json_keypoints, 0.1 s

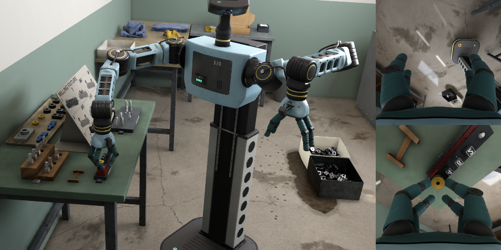R 565 -138 71, 0 0 -100, -99 17 0, 21, tips 19 -19 131, 19 18 131, -19 15 131, -19 -15 131. L 329 473 318, 0 0 -100, 0 -100 0, 112, tips 19 66 131, 19 -66 131, -19 -66 131, -19 66 131. Base. Camera 1428 949 867, -71 -57 -41, -64 76 5
{"right": {"points": [564.6, -138.0, 190.9, 585.6, -141.6, 71.0, 544.7, -134.7, 70.8], "thumb": [18.7, -19.3, 131.1], "index": [18.6, 18.4, 131.2], "middle": [-18.6, 14.9, 130.5], "ring": [-18.6, -14.8, 130.7]}, "left": {"points": [329.2, 473.0, 437.7, 328.9, 407.0, 317.8, 329.0, 538.7, 317.7], "thumb": [18.6, 66.1, 131.0], "index": [18.6, -66.2, 131.0], "middle": [-18.6, -66.2, 131.0], "ring": [-18.6, 66.1, 131.0]}, "base": [0.0, 0.0, 0.000]}

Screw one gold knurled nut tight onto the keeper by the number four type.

{"right": {"points": [573.3, -141.4, 190.3, 582.5, -149.2, 70.4, 564.6, -134.6, 70.3], "thumb": [18.7, 2.7, 120.1], "index": [18.6, -14.7, 112.2], "middle": [-18.6, -15.0, 112.5], "ring": [-18.6, 15.2, 112.7]}, "left": {"points": [329.4, 473.3, 437.5, 329.2, 407.4, 317.6, 329.2, 539.1, 317.5]}, "base": [0.1, 0.0, 0.000]}
